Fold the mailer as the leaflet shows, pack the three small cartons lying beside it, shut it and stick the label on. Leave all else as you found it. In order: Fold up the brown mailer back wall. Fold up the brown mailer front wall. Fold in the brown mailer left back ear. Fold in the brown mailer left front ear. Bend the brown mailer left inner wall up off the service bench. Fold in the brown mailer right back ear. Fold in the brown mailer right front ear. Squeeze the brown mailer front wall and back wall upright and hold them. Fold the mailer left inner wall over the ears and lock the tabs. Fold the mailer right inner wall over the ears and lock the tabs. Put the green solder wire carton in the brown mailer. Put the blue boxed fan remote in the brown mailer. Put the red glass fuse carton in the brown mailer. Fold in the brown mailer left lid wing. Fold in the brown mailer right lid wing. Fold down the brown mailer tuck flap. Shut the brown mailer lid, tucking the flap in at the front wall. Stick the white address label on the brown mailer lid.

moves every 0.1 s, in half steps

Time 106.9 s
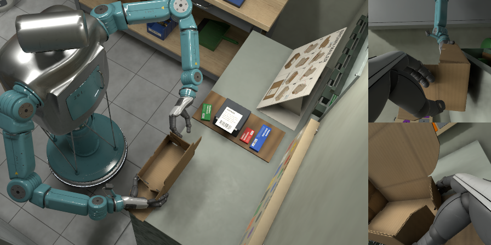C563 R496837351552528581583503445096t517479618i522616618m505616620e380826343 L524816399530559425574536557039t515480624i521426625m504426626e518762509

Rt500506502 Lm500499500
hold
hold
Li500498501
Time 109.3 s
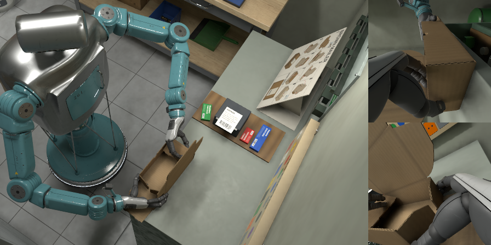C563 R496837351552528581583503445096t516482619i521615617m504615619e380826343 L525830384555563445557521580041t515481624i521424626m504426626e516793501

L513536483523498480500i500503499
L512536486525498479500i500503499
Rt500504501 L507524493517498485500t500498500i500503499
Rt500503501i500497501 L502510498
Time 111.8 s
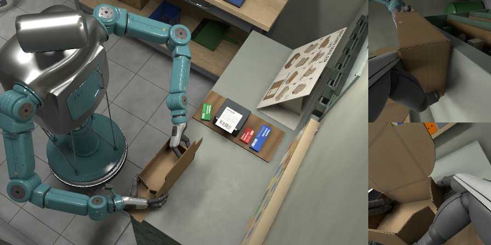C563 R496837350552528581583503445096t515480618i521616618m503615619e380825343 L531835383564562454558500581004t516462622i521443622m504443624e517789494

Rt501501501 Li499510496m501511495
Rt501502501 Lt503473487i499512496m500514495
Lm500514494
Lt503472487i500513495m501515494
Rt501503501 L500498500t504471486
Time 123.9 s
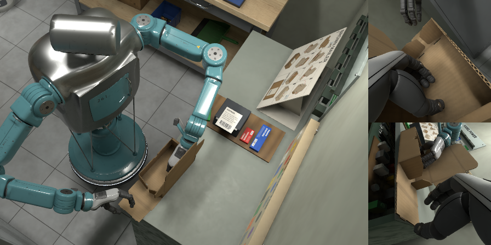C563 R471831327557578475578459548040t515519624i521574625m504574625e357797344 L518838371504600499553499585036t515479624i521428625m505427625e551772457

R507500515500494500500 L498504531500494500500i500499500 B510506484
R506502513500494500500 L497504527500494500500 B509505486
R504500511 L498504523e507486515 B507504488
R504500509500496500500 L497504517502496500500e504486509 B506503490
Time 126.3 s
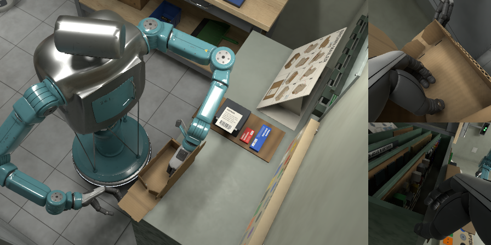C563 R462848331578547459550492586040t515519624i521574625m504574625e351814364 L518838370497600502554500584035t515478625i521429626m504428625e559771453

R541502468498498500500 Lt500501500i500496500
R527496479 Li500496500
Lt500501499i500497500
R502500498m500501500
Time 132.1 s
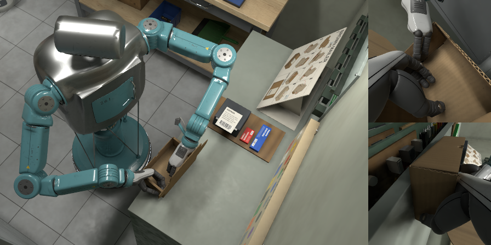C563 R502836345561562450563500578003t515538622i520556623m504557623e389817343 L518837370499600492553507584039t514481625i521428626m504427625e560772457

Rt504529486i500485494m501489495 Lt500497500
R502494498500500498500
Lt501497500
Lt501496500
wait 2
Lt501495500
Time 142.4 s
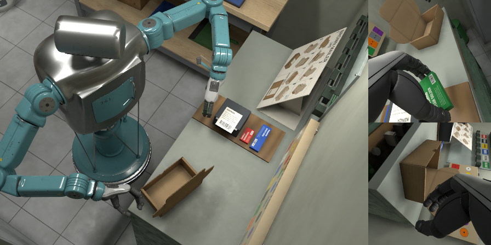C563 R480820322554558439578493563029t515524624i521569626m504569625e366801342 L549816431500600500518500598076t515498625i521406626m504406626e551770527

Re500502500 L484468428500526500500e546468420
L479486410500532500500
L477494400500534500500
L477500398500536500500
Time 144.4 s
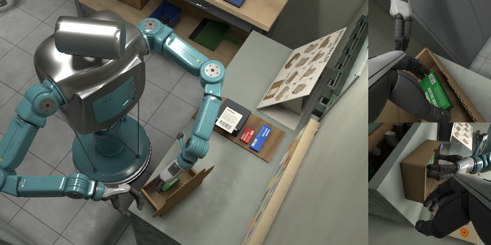C563 R480820322554559440578493563029t515524624i521569626m504569625e366801342 L511831354500600500576500565076t515497625i521406626m504406626e548770435

L500550500
L502540500
L502522500
L500508500
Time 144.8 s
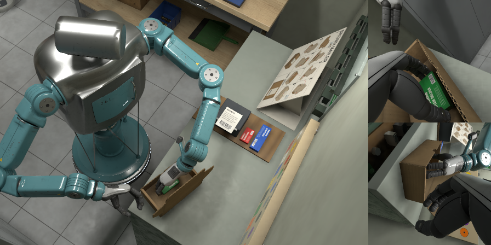C563 R480820322554558439578493563029t515524624i521569626m504569625e366801342 L511838353500600500576500565076t515498625i521406626m504407625e547775435

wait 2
Lt500497500i500501500m500502500
Lt501500500i500499500m500500501
Lt500501500m500499500
Lt500502500i500498500m500498500
Lt500502500i500498500m500497499
Lt500503500i500497500m500497500
Lt500503500m500496500
Lt500504500m500496500
Li500501500m500496500
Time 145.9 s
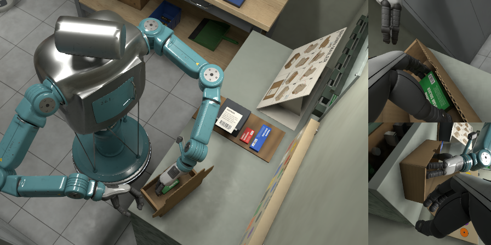C563 R480820322554559440578493563029t515524624i521569626m504569625e366801342 L511838354500600500576500565086t515503625i521402626m503401625e547775435

hold
Lt500501500m500499500
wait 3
L500482502
L499448504e505466503
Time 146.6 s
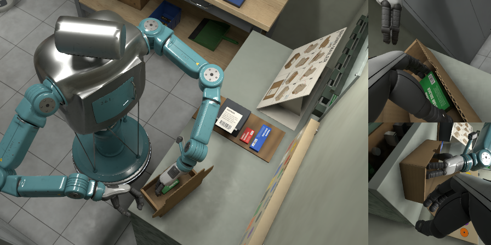C563 R480820322554559440578493563029t515524624i521569626m504569625e366801342 L511837354500600500576500565089t515505625i521403626m503399625e548774435

L497422505i500498499e505448505
L493414505t500501500
L495434505i500497499m501500500
L498466502
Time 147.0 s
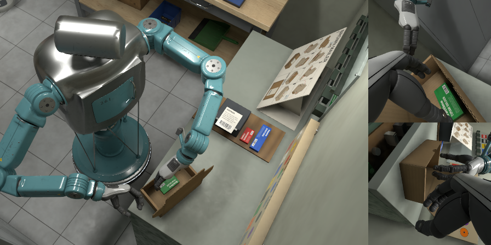C563 R480820322554558439578493563029t515524624i521569626m504569625e366801342 L510821355501600500576500565091t515506625i521401625m504399625e549765436

hold
hold
hold
hold
L533494526498498498500t500503499i500497500m500497500
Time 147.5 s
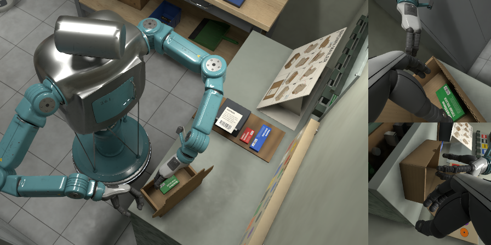C563 R480820322554559440578493563029t515524624i521569626m504569625e366801342 L510820355500600500576500565092t515506625i521400625m504399625e549764437

L567488553495494495500t500508497i500492497m500492498
L586484567492492491500t500514494i500487494m500487495e550478584
L584484568492492491500t500516492i500482490m500485492e545482587
L581484564492492491500t501518490i500480487m500486491e536486587
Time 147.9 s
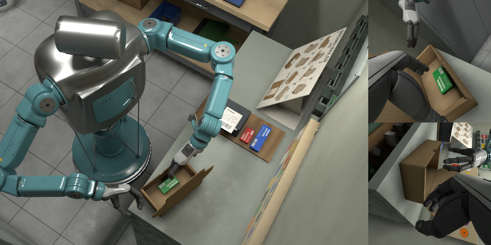C563 R480820322554558440578493563029t515524624i521569626m504569625e366801342 L526817367506600495573499569096t515519620i521390623m504387621e558761453

L583486564495492493500t500514490i500484489m500487491e530494586
L585486562494494491500t499509493i500490491m500490493e523498579
L586492559494494491500t500504496i500496495e518504576
L589490555492492491500t500501498e512500577
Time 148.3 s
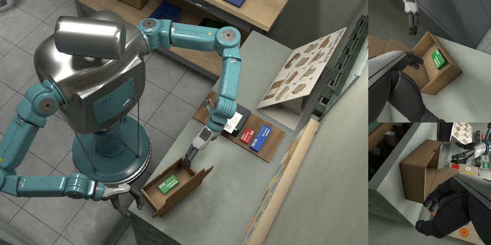C563 R480820322554558440578493563029t515524624i521569626m504569625e366801342 L543814380512599490569499572096t515533610i521374611m504374612e563761470

L591494554492492491500
L593496550494492491500
L594500546494492491500
L596498543492492491500
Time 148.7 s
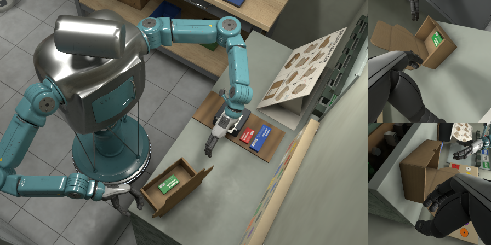C563 R480820322554559440578493563029t515524624i521569626m504569625e366801342 L563813390519597486565499576096t515533609i521374610m504373611e564763484

L597500543492492491500e500510543
L597500541492492491500e498502535
L597502539492492489500e498506531
L591506540492492489500
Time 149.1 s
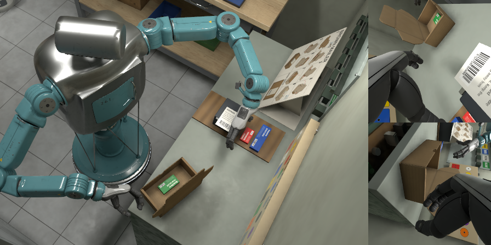C563 R480820322554559440578493563029t515524624i521569626m504569625e366801342 L584813399526595481560499580096t515533609i521374610m504373611e564765492

L585512539494492491500
L580518534495492493500
L573528529495494493500
L553550523497494494500
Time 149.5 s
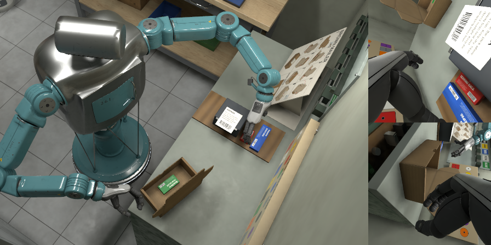C563 R480820322554559440578493563029t515524624i521569626m504569625e366801342 L601817406532592478556500583096t515533609i521374610m504373611e564769495

L531566515497496496500
L513548506
L504518501500500498500
hold
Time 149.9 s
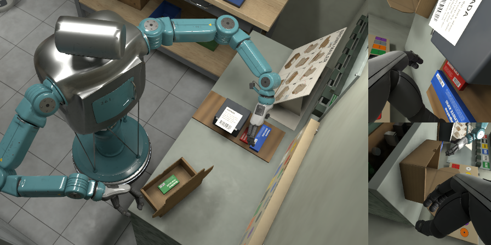C563 R480820322554559440578493563029t515524624i521569626m504569625e366801342 L605826408534591478555500584096t515533609i521374610m504373611e564773495

hold
hold
L507526495500498500500e502504487
L512550490500496500500e502514479
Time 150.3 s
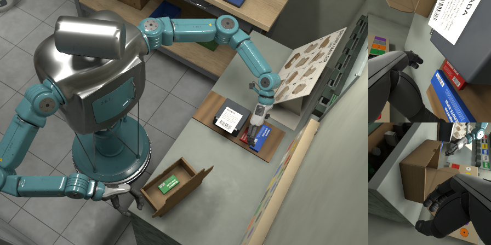C563 R480820322554558439578493563029t515524624i521569626m504569625e366801342 L605828408534591478554500584096t515533609i521374610m504373611e564773494

L514558489e502520475
L512548490500498500500
L507526495
hold
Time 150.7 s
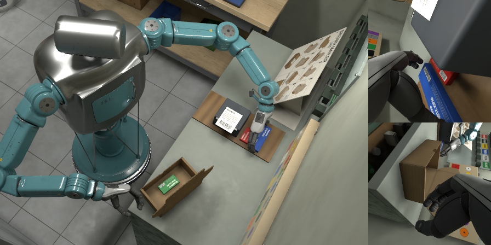C563 R480820322554559439578493563029t515524624i521569626m504569625e366801342 L608837406535591479553500585096t515533609i521374610m504373611e564777490

hold
hold
Lt500496504i500505504m500506504
Lt500491508i500511509m500511509
Lt500489508i500511509m500512509
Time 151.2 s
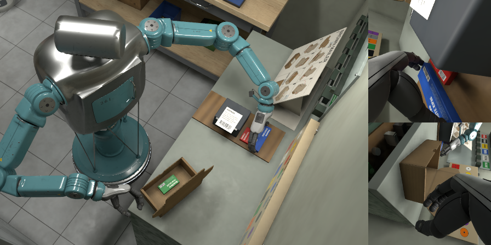C563 R480820322554559440578493563029t515524624i521569626m504569625e366801342 L608837406535591479553500585096t515528614i521380615m504380617e564777490

Lt500491506i500512508m500511508
Lt500499501i500503501m500501500
Lt500503498i500504501m500500499
Lt501499499i500505501m500501498
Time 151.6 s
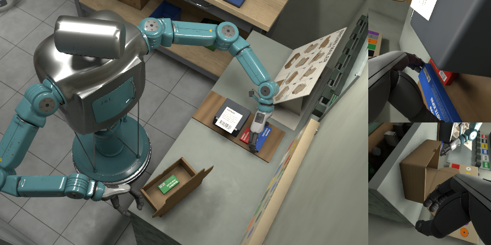C563 R480820322554559440578493563029t515524624i521569626m504569625e366801342 L608837406535591479553500585096t515528614i521383618m504383619e564777490

L502502500t501498500i500504502m500502500
Lt501494503i500505503m500504502
hold
Lt500496502i500506503
hold
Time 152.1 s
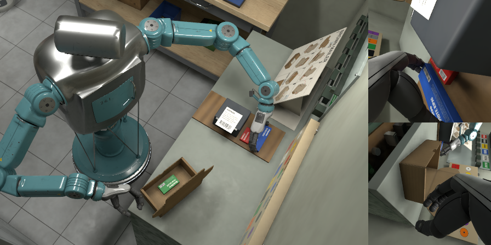C563 R480820322554558440578493563029t515524624i521569626m504569625e366801342 L608837406535591479553500585096t516525616i521383618m504384620e564777490

Li500507503m500504501
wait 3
L500468498
L498434498
L495410497t497499500
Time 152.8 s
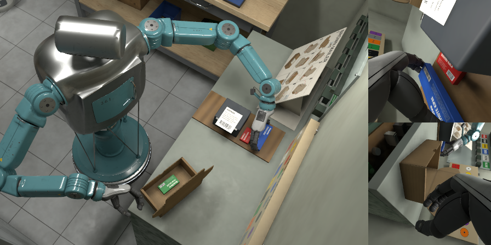C563 R480820322554559440578493563029t515524624i521569626m504569625e366801342 L608831406535591479553500585096t517524616i521383618m504383620e564774491

L489408496
L471422485500504500500
L451442477500506500500e499470506
L429468466500508500500e499474504
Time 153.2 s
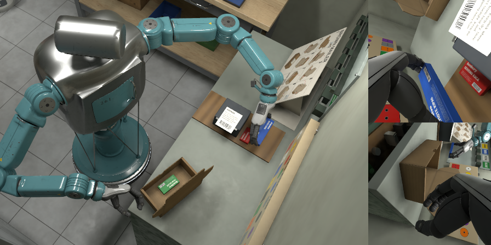C563 R480820322554559440578493563029t515524624i521569626m504569625e366801342 L602815403535591478555499584096t515525616i521383618m504384620e564768492

L411486460500510500500
L401496457500512500500
L398500456498514502500
L398500454498514502500
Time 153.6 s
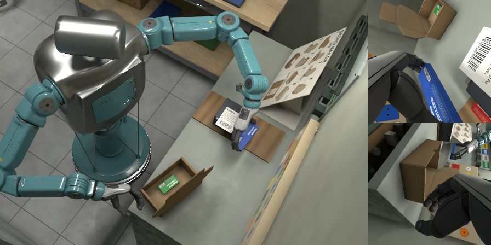C563 R480820322554558439578493563029t515524624i521569626m504569625e366801342 L582813394533591475561500579096t515525616i521383618m504384620e564765492

L398500454500512500500t500498501e501486473
L398500454500512500500e501482461
L398500454500514500500e500484457
L399502452500514500500e499488449
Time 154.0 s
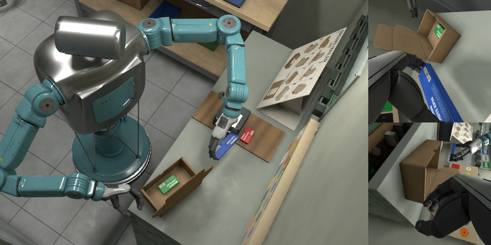C563 R480820322554559440578493563029t515524624i521569626m504569625e366801342 L561813384530591473568499573096t516524616i521383618m504384620e564763484

L403502449500512500500e496484444
L408506442498508502500e491484430
L414510433498506502500
L421514425500506500500
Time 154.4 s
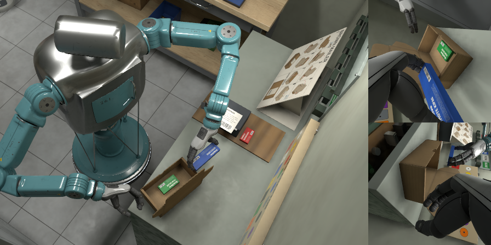C563 R480820322554558439578493562029t515524624i521569626m504569625e366801342 L542814372528591470573500569096t516524616i521383618m504384620e563760470

L424516421500506500500t498498500i500507503m500505502
L424516421e469502408
L426518420498504500500e460500408
L438524428
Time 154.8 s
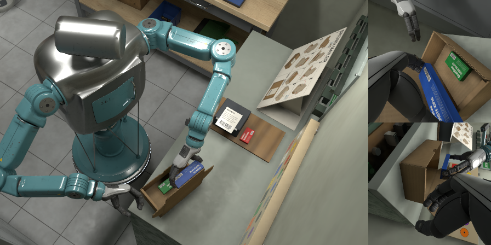C563 R480820322554559440578493562029t515524624i521569626m504569625e366801342 L526818355527592470575500566096t516524616i521383618m504383620e556760450

L450532440
L470544457500502500500
L486552470
L499558482
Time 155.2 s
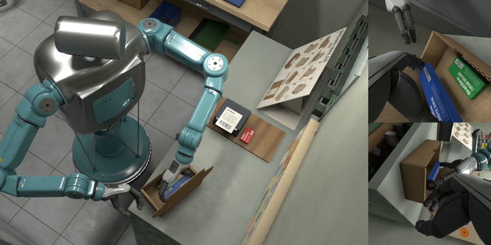C563 R480820322554559439578493562029t515524624i521569626m504569625e366801342 L519827345526592470576499565096t516524616i521383618m504383620e550765439

L504560491
L505554495e495526493
L504544497
L504524497
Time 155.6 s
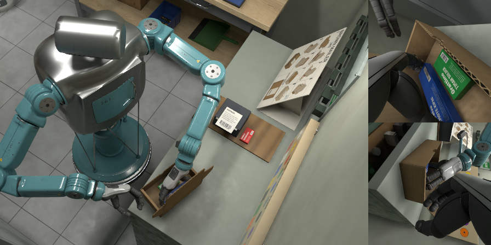C563 R480820322554559440578493563029t515524624i521569626m504569625e366801342 L519838343526592470576500565096t516524616i521383618m504383620e549772436

L502508500
hold
L500506500500500500500
hold
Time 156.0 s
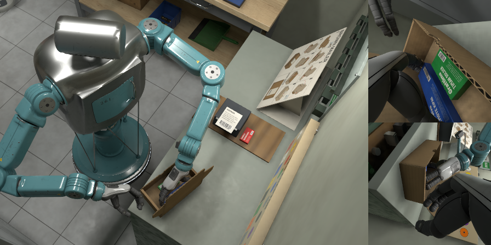C563 R480820322554558439578493563029t515524624i521569626m504569625e366801342 L519838343527591469576500565096t515524616i521383618m504383620e549772436

hold
L500500500
hold
hold
hold
L500500500
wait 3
Lt499499501i500505502m500504501
Li500501500m500501500
Lt500501500i500499500m500499500
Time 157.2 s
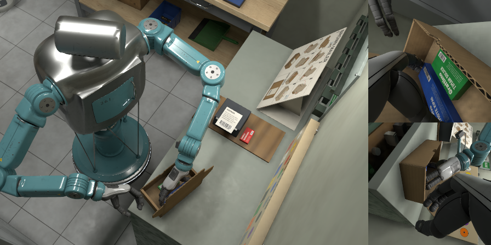C563 R480820322554558439578493563029t515524624i521569626m504569625e366801342 L519838343527591469576500565096t515524616i521382617m504383620e549772436

Lt499502499i500499499m500499499
Lt500503498i500499499m500498499
Lt501503497i500498498m500498498
Lt499506495i500493494m500492494
Lt500505496i500495495m500494494
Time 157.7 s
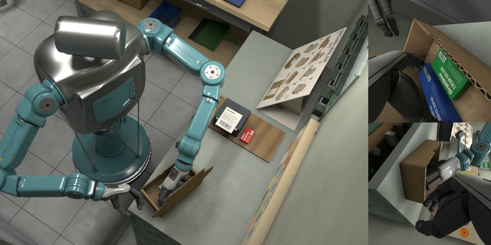C563 R480820322554559440578493563029t515524624i521569626m504569625e366801342 L519838343527591469576500565096t515528614i521379615m504379617e549772436

Lt500503498i500497497
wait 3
Lm500501500
hold
L500496500
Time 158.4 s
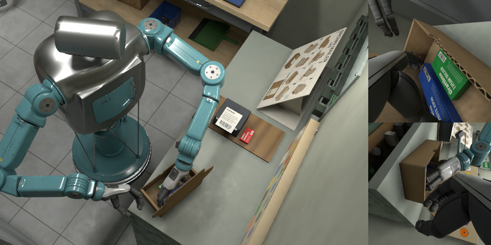C563 R480820322554559440578493563029t515524624i521569626m504569625e366801342 L519838343526591469576500565096t515531612i521376612m504376613e549772436

L500476502
L499454504
L497442505
L496440503
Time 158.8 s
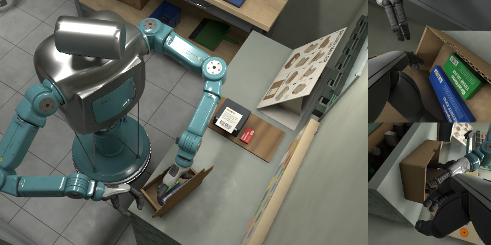C563 R480820322554558440578493563029t515524624i521569626m504569625e366801342 L519829344527591469576500565096t515531612i521376612m504376613e550768438

L496440503
L498446502e501466506
L498466502
hold
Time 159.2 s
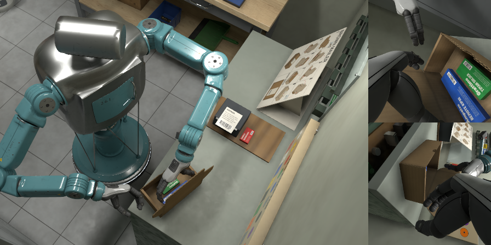C563 R480820322554559440578493563029t515524624i521569626m504569625e366801342 L518820345527591469576500565096t515531612i521376612m504376613e550762439

L500500500
hold
hold
L516496521502498502500t500494504i500506505m500505505
L543490555505494505500t500489507i500511508m500511508
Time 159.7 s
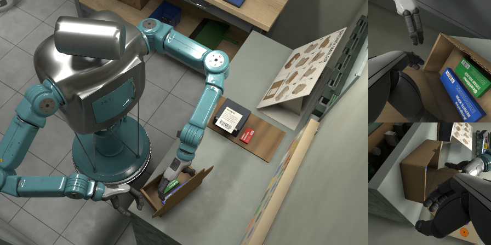C563 R480820322554559440578493563029t515524624i521569626m504569625e366801342 L521819347526592471575500566096t515529613i521378614m504378615e551762440

L560484580505492507500t500489507i500512508m500511508
L565484588508492509500t500492505i500513508m500513508e542490586
L563484586508494509500i500512506m500512505
L564486584508492509500t500497501i500511505m500512503
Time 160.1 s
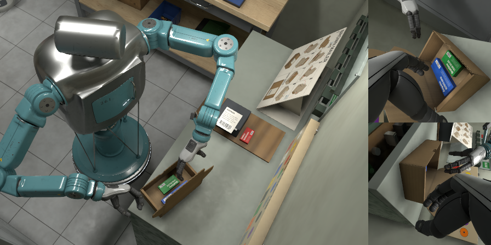C563 R480820322554558440578493563029t515524624i521569626m504569625e366801342 L534816366522594476571501570096t515519620i521393623m504393624e560760458

L568488581508492509500t500496502i500511503m500511502
L572488578510492508500t500493504e517502582
L577490573510492510500t500491504
L580492567510492510500t500489503
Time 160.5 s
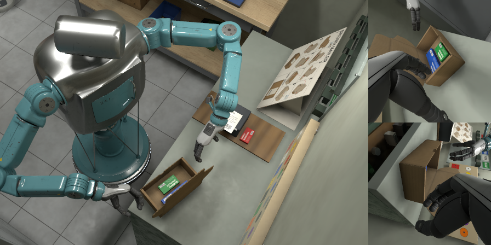C563 R480820322554558440578493563029t515524624i521569626m504569625e366801342 L549814382516597482567502574094t515511623i521402626m505402626e564762476

L587496561510490510500t500496501i500502500m500501499
L592496556510490510500t500492502i500506501m500503500
L595498551510490510500t500497501i500499500m500499500e501504526
L596500547510490510500t500493502i500503501m500502500e501502514
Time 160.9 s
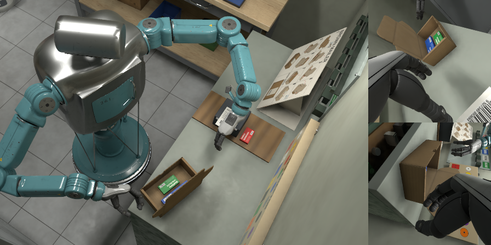C563 R480820322554559440578493563029t515524624i521569626m504569625e366801342 L568813394510599490562502579085t515504625i521404626m505403626e565764485

L596502545510490508500t500502499i500496499m500498500e501504504
L594504544510490508500t500501500i500501500m500501500e501506494
L589510542510490508500t500495501i500504500m500502500e500506488
L585516539510490508500t500487502i499509501m500505500
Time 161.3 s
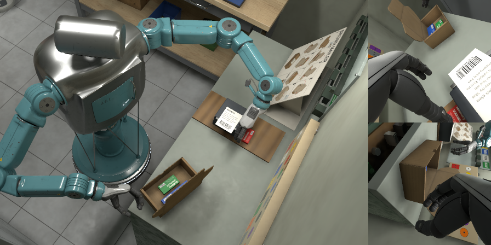C563 R480820322554559440578493563029t515524624i521569626m504569625e366801342 L586815404503600497556501583081t515502626i521407626m505404625e565766484

L569534532507492507500t500488502m500504500
L549554523505496505500t500505498i500494499m500497500
L527550513504498501500
L511526504
